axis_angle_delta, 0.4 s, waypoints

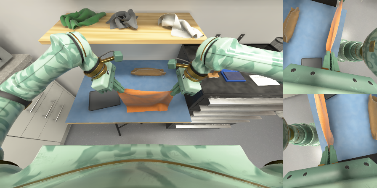R 361 -145 1021, 3 26 -97, 100 0 3, 3. L 360 88 1046, 4 -42 -91, -100 -2 -3, 2. Base. Head 0 58. Camera 128 0 1381, 53 0 -85, 0 -100 0

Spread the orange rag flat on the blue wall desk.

right position: 1.8 0.0 -1.3; rotation: 0.01 -0.93 -0.36 1.6; gripper: 0.1
left position: 1.8 0.0 -1.3; rotation: 0.26 -0.88 0.41 1.9; gripper: 0.0
base: 0.0 0.0 0.0
